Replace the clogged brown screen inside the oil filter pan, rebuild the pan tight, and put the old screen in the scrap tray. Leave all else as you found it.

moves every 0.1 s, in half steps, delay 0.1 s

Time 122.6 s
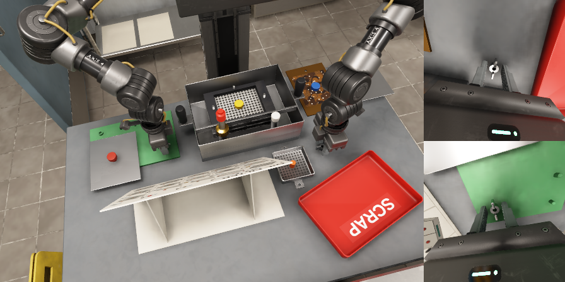C559 R443711367500600500477500597033e395608386 L568713363500600501524500403032e599610404

R500500500 L500500500
hold
hold
hold
hold
R501496502 L500496500
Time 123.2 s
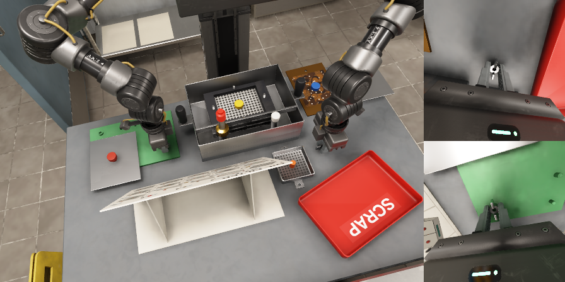C559 R443711367500600500477500597018e395608386 L568713363500600500524500403018e599610404

R501478502 L500478500
R500454500 L499454503
R503424501 L494426507500498500500
R508404503500496500500 L487406515502494499500e505432511
R524398505500490500500 L475404527502488499500e504430514
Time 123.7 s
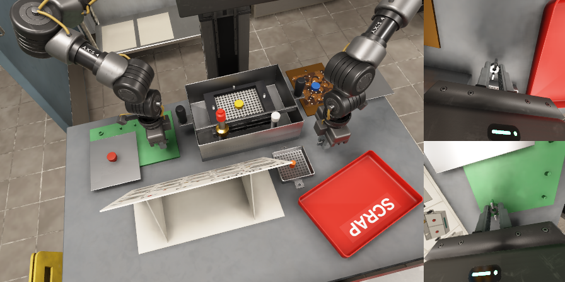C559 R443702367500600500477500597018e394602387 L567704363500600499524500403018e601604405

R542406510500484500500 L463414539500482500500e501442513
R565426517501474502500 L447436553500476500500e498456510
R579450524501468502500 L436462562503470501500
R585474532500464500500e569470482 L428480570503466501500
R585492538500462500500 L423490572503464501500
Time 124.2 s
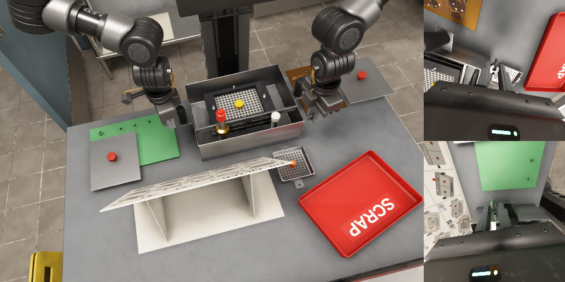C559 R456680371500600500460500592018e402588386 L556685375500600499542499409018e601590408

R580504550500464500500 L422494575502464499500
R575510558502464499500 L422494575501464502500
R568510564501464497500 L424492574501464502500
R560510569500464500500 L425492571501466502500e441494485
R542508560500470500500 L439494558502472499500
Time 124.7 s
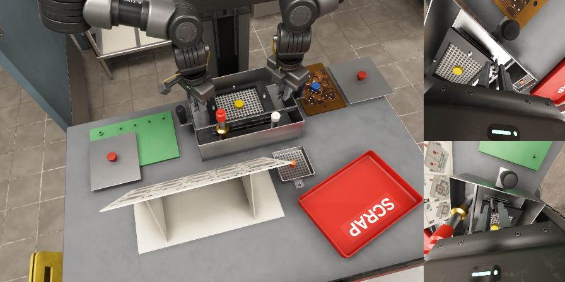C559 R477680384500600500431500573018e422586382 L535682394500600500569500428018e591590404

R527506545500478500500 L456496544502480499500
R513502525 L477498521501490502500
L494500505501496502500
R502500499502500499500
Re499494503
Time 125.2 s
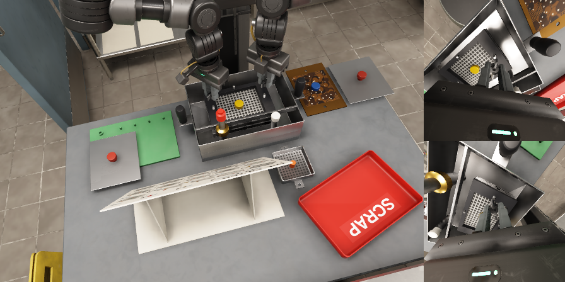C559 R484682394500600500420500560018e431586380 L525681403500600500580500440018e582590402

hold
hold
hold
hold
R500518500500498500500 L500518500499506498500
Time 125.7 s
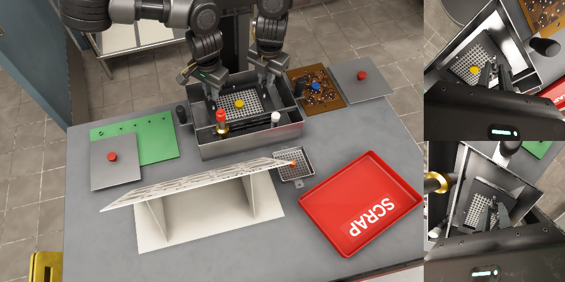C559 R484682394500600500420500560018e431585381 L526681403500600500580501440018e582590402

R500538500500494500500 L499538503499510498500
R500548500 L499548503
R500546500 L500548500500504500500
R500538500 L500538500
R500526500 L500526500
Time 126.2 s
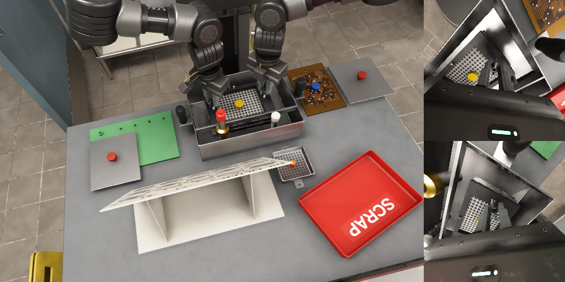C559 R484691394500600501419500558018e433593379 L526691404501600500577500436018e580597400

R499520503 L501520502
R498518501 L500518500
R500512500 L500512500
R500504500500506500500 L501504502500506500500
R500504500500538500500 L501504502500538500500e500494500
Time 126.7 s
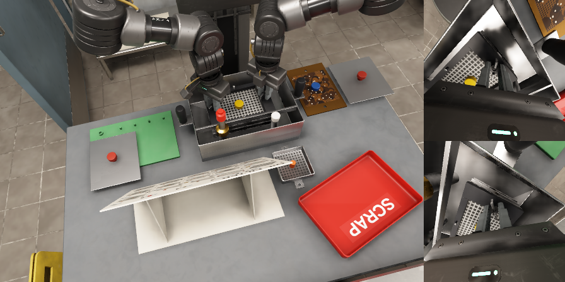C559 R484696394500600500419500558018e433597378 L525696403500600500576499436018e580601399

R500504500500574500500 L501504502500574500500
R500504500500592500500e502506499 L501504502500592500500
R500504500500588500500 L501504502500588500500
R500504500500556500500 L501504502500556500500
R500504500500520500500 L501504502500520500500
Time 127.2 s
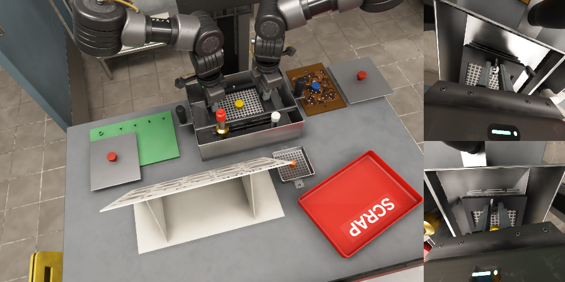C559 R484696394500600500466500594018e433598377 L525696403500600499526500404018e579599400

hold
R500504500500502500500 L501504502500502500500
hold
R500504500500500500514 L501504502502500499514
hold
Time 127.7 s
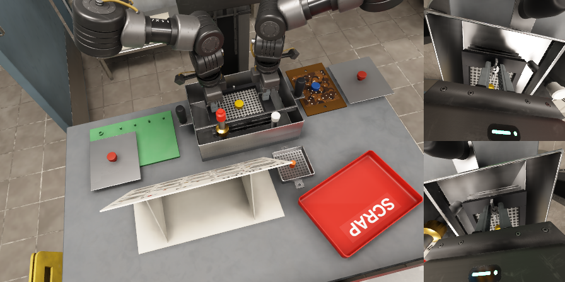C559 R484696394500600500475500597018e433598377 L525696403500600499518499402018e580599400

hold
hold
R500496500 L500496500
R501478502 L500478500
R498462501500502500468 L499460498498500501468e501462508
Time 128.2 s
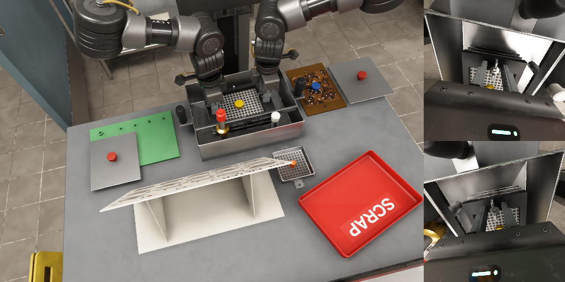C559 R484696394500600500474500597032e433598377 L526696404500600500518500402032e579599400

R494460492 L494460492498498501500
R490470483500502500500 L490470483500496500500
R486490473500504500500 L486490473502494499500
R486508473 L485506472502494499500
R492520482500502500500 L490520483500496500500
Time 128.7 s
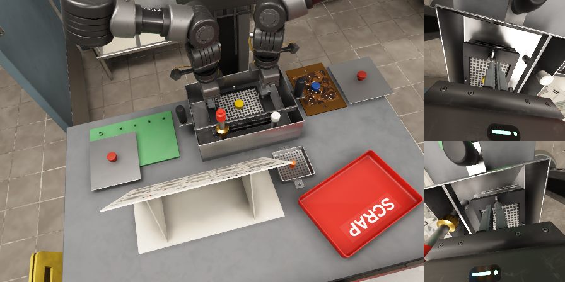C559 R482688391500600500477500597000e429593379 L524688400500600500520500402000e578593401

R495524494 L496524495
R494516505 L495516504
R492504510 L491506509
R489500514 L486500513
R488500517 L489500518
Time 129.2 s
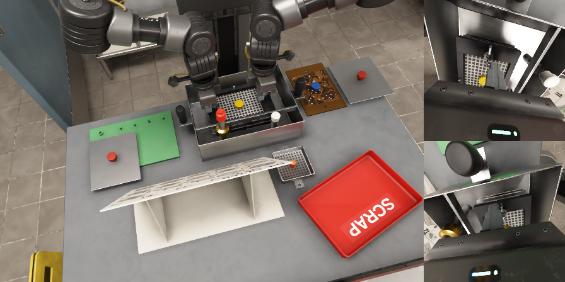C559 R480692390500600500478500597000e427596378 L521693399500600500522500402000e576596400

R493500534e507490501 L495500533
R503500551e526492499 L503500551
R522500549501500502500 L522498549
R544498535 L544498535
R555500506 L554500504
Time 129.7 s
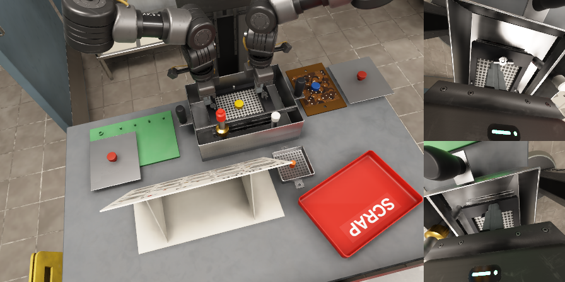C559 R480693398500600499478501597000e431595378 L522692407500600499522499402000e576596400

R554500478 L554502478
R530500456 L530502456
R502500446 L504502446e501496502
R471502451 L473500451
R451502469 L451500469
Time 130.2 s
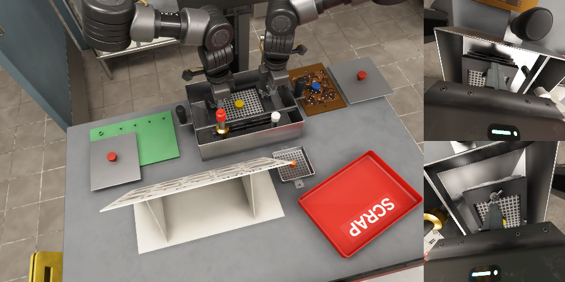C559 R489693392500600500478500597000e437596378 L531693402500600500522500402000e585596401

R447500500 L445500501
R451500527 L451498527
R473500547e492496501 L473498547
R499500555e522494499 L499500555
R530500548e547496496 L529500549
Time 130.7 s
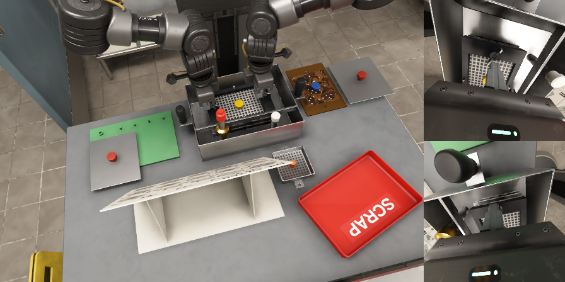C559 R479693393500600500478500598000e427596378 L520693402500600500522500402000e574597399

R549498526 L550500528
R556498497 L556500497
R550500471 L550502471
R525500454 L524502452
R498500446 L497502444
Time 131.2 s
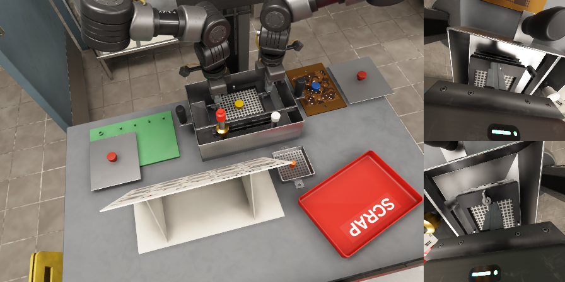C559 R489693397499600500478500598000e438596378 L530693406499600500522500402000e584597401

R467502456 L467500456e469496494
R449502475 L447500476e452496491
R445500505 L445498505e450498492
R453500532 L453498532e462500493
R478500549 L481500550e477502497
